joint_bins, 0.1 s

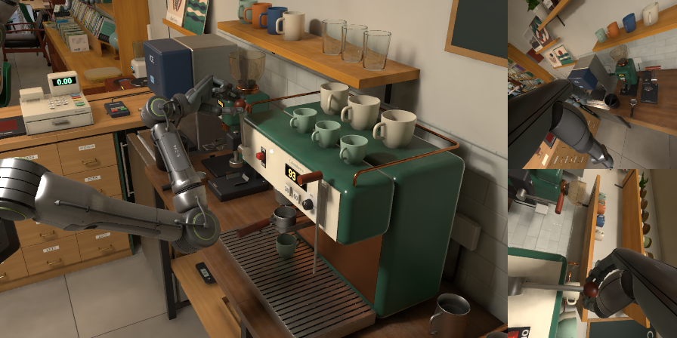R joints 38 43 125 -15 -90 -27, 666 -544 516, 33 -92 -22, 90 23 37, 25, tips 18 34 148, 28 77 149, 8 77 148, -12 49 71, -25 48 64. L joints 120 8 38 14 -117 26, 710 -30 775, 0 0 -100, -100 0 0, 114, tips 18 13 147, 25 -124 148, 5 -124 149, -15 -125 145, -33 -123 122. Torso joints 877. Camera -573 -1006 978, 84 29 -45, 32 -95 -1

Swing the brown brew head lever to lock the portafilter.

128 128 128 127 129 128 23 128 127 128 128 128 128 128 129 128 128 128 127 128 128 128 128 128 128 128 128 128 255 128 128 128 128 128 128 128 128 128 128 128 128 128 128 128 128
